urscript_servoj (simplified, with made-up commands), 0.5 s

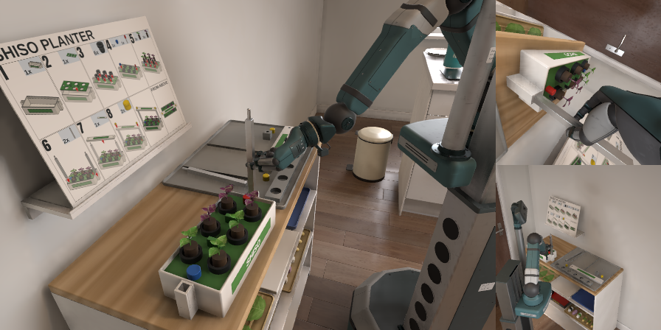R joints -99 35 109 -34 -84, -13 676 1032, 48 82 -32, -88 47 -12, 4, tips 15 32 124, 16 59 126, 7 44 65. Torso joints 649. Base. Camera -717 774 1438, 86 -10 -51, -14 -99 -4
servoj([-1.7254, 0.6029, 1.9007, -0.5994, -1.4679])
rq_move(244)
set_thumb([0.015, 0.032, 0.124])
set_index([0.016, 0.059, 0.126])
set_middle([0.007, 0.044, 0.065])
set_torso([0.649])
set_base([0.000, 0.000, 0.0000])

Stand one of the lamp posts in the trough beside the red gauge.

servoj([-1.7260, 0.6578, 1.9039, -0.6658, -1.4754])
rq_move(255)
set_thumb([0.015, 0.039, 0.123])
set_index([0.017, 0.052, 0.124])
set_middle([0.006, 0.044, 0.065])
set_base([0.000, 0.000, -0.0006])
